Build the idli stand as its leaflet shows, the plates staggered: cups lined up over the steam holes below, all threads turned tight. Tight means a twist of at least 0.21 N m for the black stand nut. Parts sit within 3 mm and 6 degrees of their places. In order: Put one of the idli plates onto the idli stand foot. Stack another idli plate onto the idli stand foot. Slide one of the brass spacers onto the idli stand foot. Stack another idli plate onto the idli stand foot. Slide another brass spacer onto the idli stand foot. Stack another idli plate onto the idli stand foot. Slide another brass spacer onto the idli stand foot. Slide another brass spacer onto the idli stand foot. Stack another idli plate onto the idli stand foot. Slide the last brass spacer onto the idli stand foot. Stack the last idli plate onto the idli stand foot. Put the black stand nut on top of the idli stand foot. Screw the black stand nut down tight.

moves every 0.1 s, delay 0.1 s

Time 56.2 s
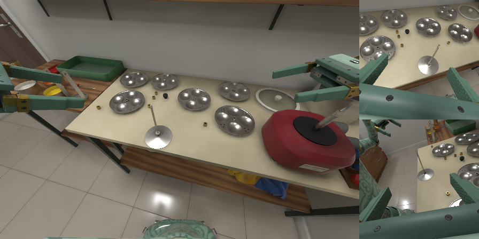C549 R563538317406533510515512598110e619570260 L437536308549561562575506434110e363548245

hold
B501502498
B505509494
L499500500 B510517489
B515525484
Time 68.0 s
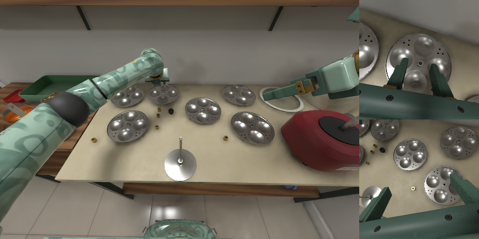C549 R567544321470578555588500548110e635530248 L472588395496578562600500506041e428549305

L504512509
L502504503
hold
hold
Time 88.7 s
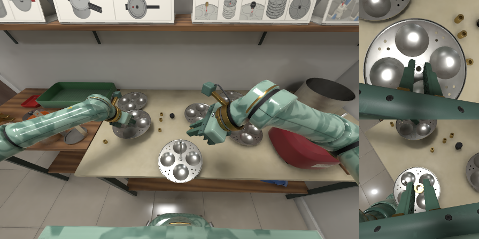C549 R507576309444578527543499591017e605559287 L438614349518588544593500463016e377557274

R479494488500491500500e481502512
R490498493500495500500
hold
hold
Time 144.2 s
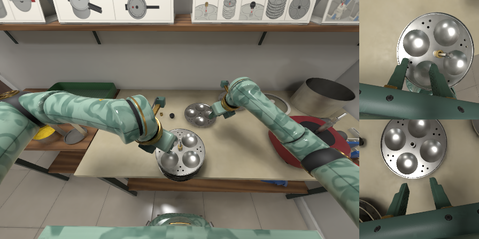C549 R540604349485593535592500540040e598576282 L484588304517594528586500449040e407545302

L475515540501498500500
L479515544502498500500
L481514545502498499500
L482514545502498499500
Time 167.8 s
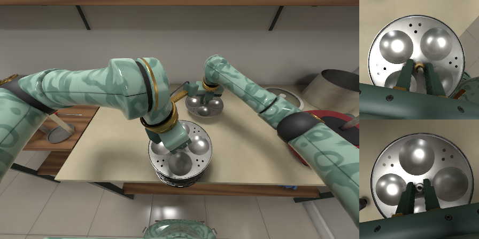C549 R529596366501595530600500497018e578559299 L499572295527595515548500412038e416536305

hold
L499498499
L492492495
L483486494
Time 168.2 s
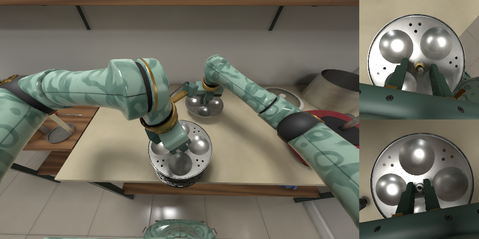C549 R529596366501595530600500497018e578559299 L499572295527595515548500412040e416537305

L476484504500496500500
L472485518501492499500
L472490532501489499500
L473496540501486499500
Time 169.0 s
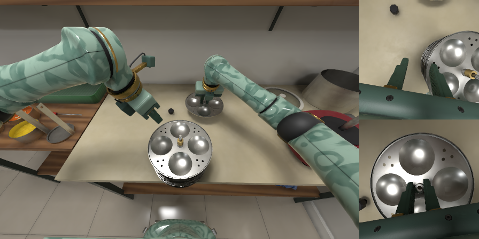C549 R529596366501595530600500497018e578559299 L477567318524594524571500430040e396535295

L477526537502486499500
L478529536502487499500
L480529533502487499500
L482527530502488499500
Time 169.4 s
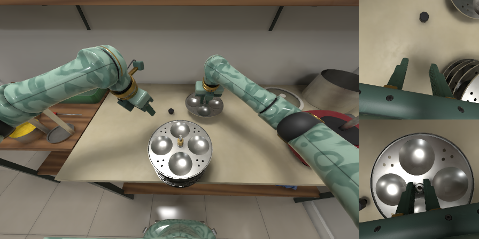C549 R529596366501595530600500497018e578559299 L467578334520593530583500445040e392543291

L487519521501491499500
L492512512501495500500
L497505505
L499501501
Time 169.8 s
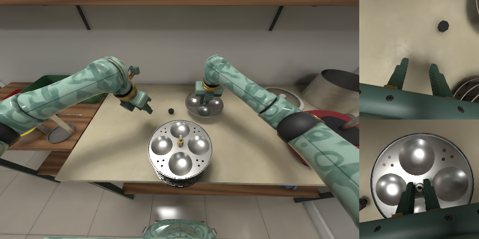C549 R529596366501595530600500497018e578559299 L463586342517593533589499454040e391549289

hold
hold
R500489491500497500500
R500478481501493500500
R501467472501489500500
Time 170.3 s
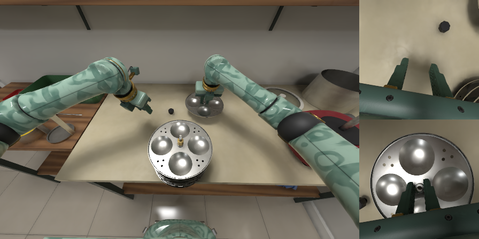C549 R529595365500595530600500499018e579559298 L462586342517593533589500455040e391549289

R500461466500486500500
R498457463499484500500
R496458461499484499500
R492459459499484499500
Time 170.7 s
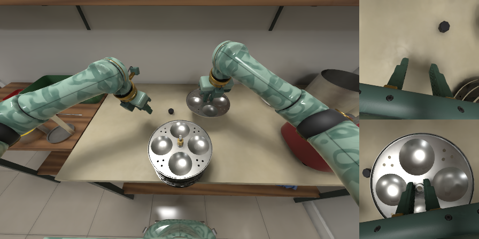C549 R529580352494595531598500518018e589553297 L462586342517593533589500455040e391549289

R487461458499484500500
R482464458499483500500
R479468458499483500500
R474474455499483500500e491479506
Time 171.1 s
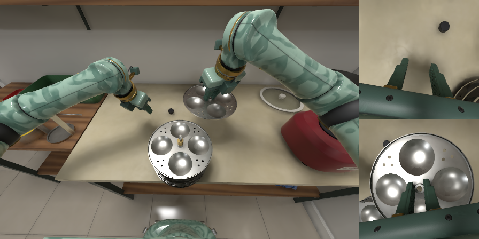C549 R524563335487595529591500541018e593541298 L462586342517593533589500455040e391549289

R471480453500483500500 Le501504500
R468487453500484500500
R467493453499484500500
R466496453499484500500
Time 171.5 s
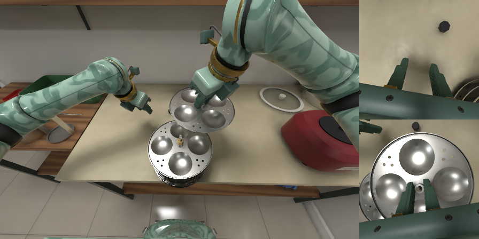C549 R512555316481595525579500562018e588533301 L462586342517593533589500455040e391550289

R469499456500485500500
R476504467500489500500
R485508479499493500500
R493512489e492515502
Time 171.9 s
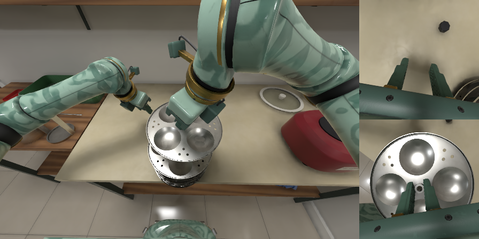C549 R499555299477595521565499576018e577529304 L462586342517593533589500455040e391550290

R498514496
R500509499
hold
hold
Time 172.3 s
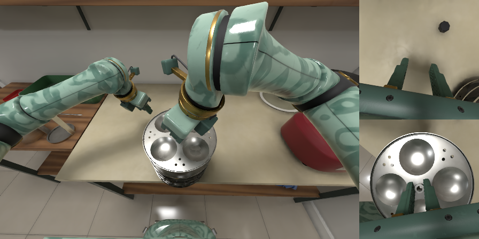C549 R497560296476595519562500578018e575535305 L462586342517593533589500455040e391550289

hold
R501500500 L506502504498494500515
R501501500 L512505508495488500500
R502502501 L515507510493486500500
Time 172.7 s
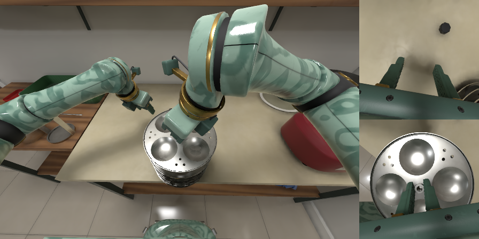C549 R498560296476595519562500578018e575535305 L463587343516593533591499458055e393550291

R501503500 L515507510493485500500
R500505499 L516507510493484500500
R500507499 L516506511493485501500
R500507499 L515506510493485501500
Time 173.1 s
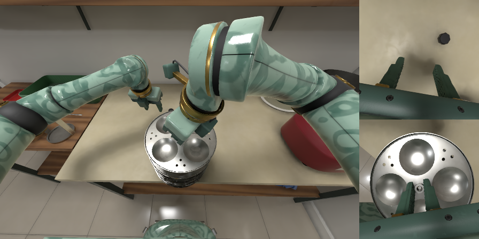C549 R498563296476595519562500578018e576536304 L471590348509597524598496482055e403549297

R500507499 L516506510494484500500
R500506499 L515507510494485500500
R500506499 L516506510493485500500
L516506510493485500500
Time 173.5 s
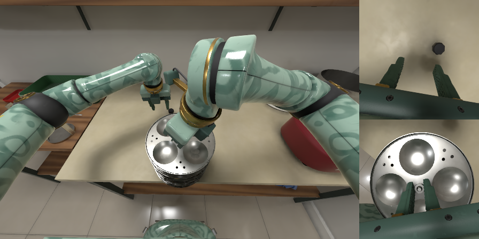C549 R498566296476595519562500578018e576540304 L477594353503599515600496505055e415547303

L516506510494485500500
L516506510494485500500
R500499500 L516507509494485500500
L513506508495487500500
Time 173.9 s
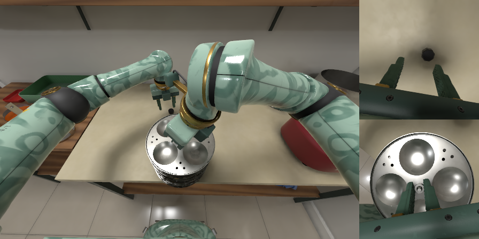C549 R498567296476595519562500578018e576540304 L484597357501600505596498528055e428545306

L510504506496490500500
L506501503498495500500
hold
hold
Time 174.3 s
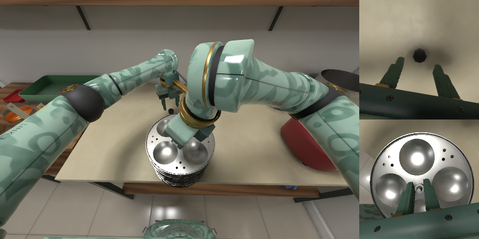C549 R498567296476595519562500578018e576541304 L488598360500600500592500540055e438544307

hold
R500502499
R500505499500500500522
hold
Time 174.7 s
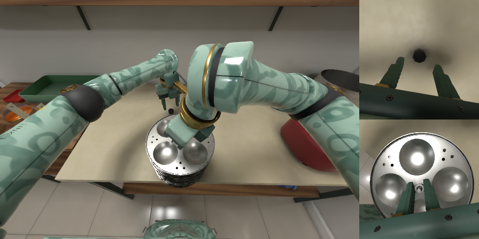C549 R498567296476595519562500578022e576541304 L488598360500600500592500539055e438544307

hold
hold
R500499500 L500501500
R501488500 L499509501
R505476500501501500540 L499517502
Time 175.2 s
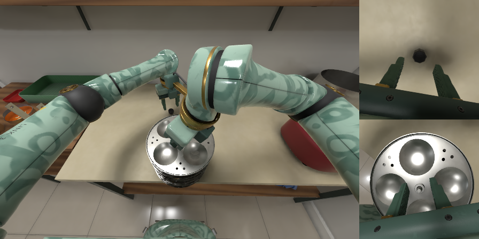C549 R498568296476595519562500578040e576541304 L488598360500600500592500539055e438544307

R520474502501506501540 L499519502
R536479505501512501540e535480491 L500516501
R548487508501515501530e545486483 L501514500
R552493509501516500500e551493478 L500512500
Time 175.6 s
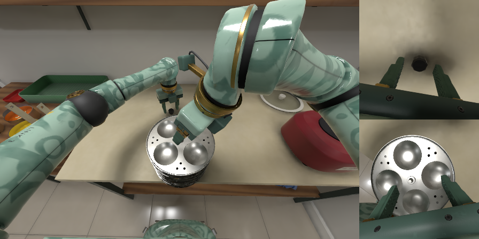C549 R506558298477595522569500572084e584532302 L487606361500600500592500539055e440548306

R555497509500517500500 L499506500
R556500509501517500500 L500502499500500500460
R556500509501517500500 L500500499500500500460
R557501509501517500500 L500499499500500500462
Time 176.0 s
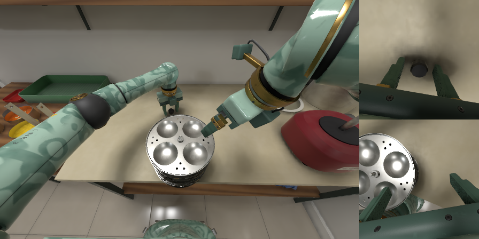C549 R529556302482594529584500554110e606530291 L487609361500600500592500539038e440550306

R556504509501517500500
R555508509501518499500 L500497500
R555513509501518499500 L500490500
R553517508501517500500 L500482500
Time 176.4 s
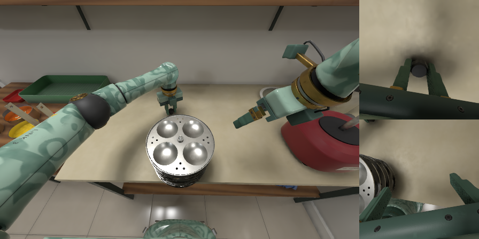C549 R553558306489594534595500531110e624533271 L487609361500600500592500539029e440550306

R552519508501517500500 L500475499
R548519507501516500500 L499473499
R536515505501512500500 L499482500
R523510503501508499500 L500492500
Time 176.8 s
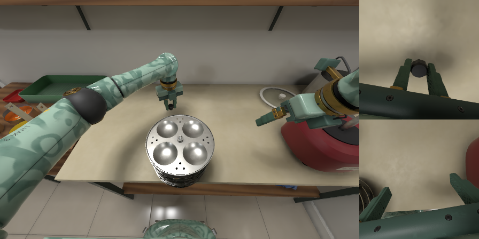C549 R574566310497593536600501507110e634535251 L487600361500600500592500539029e439545307

R510505501 L500499499
R503501500
hold
hold
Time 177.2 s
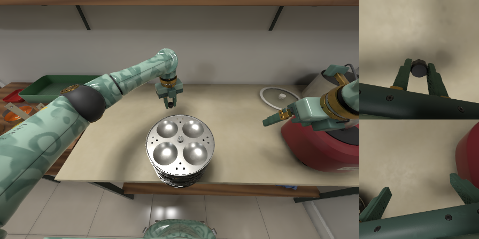C549 R581569311500593537600500499110e635535246 L487598361500600500592500539029e439544307

L501492494500495500500
L502484487500490500500
L503477481500486500500
L504473477499483500500
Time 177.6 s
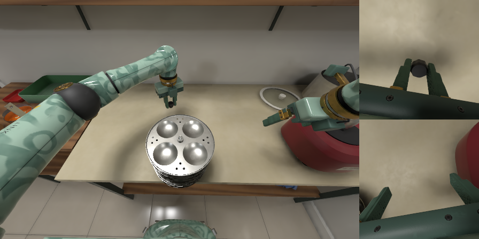C549 R581569311500593537600500500110e635535246 L488594357500600501588499548029e436543307

L504471475499482500500
L504472475499482500500
L504472475499482500500
L503472476499483500500
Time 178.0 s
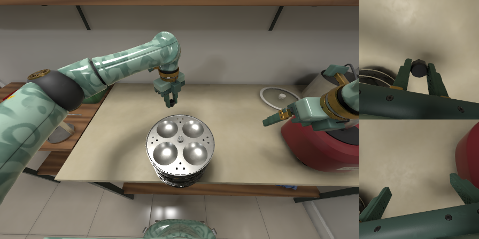C549 R580569311500593537600500500110e635535246 L490583348501600501574499567029e430535307

L504471476499482500500
L504471475499482500500
L504471476499482500500
L504471476499482500500
